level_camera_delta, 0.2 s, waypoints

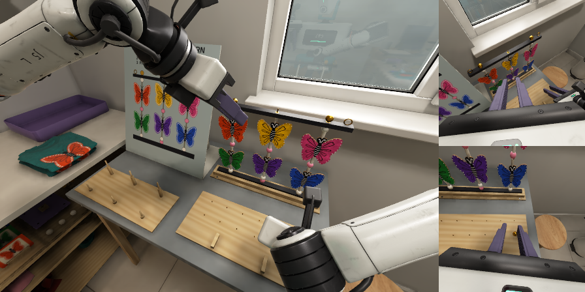R 183 437 214, 33 79 51, 83 1 -55, 30. L 35 180 346, 55 72 43, 62 0 -79, 23. Base. Camera 1252, 0 60 80, 100 0 0

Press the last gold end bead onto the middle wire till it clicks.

R503522483500510500500 L500500500 B500500500
